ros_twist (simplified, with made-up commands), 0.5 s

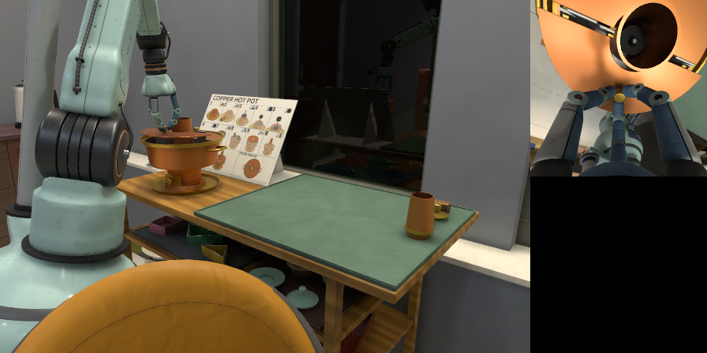R 261 431 207, 8 2 -100, 30 -95 0, 12, tips 0 -12 146, 13 7 146, -13 8 145. Base. Camera -163 -704 389, 55 79 -28, 82 -57 -1

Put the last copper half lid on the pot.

twist: {linear: {x: 0.007, y: 0.001, z: -0.045}, angular: {x: 0.00, y: -0.01, z: -0.01}}
gripper: {position: 0.001}
thumb: {thumb_x: 0.000, thumb_y: 0.000, thumb_z: 0.000}
index: {index_x: 0.000, index_y: 0.000, index_z: 0.000}
middle: {middle_x: 0.000, middle_y: 0.000, middle_z: 0.000}
cmd_vel: {linear: {x: 0.000, y: 0.000}, angular: {z: 0.000}}
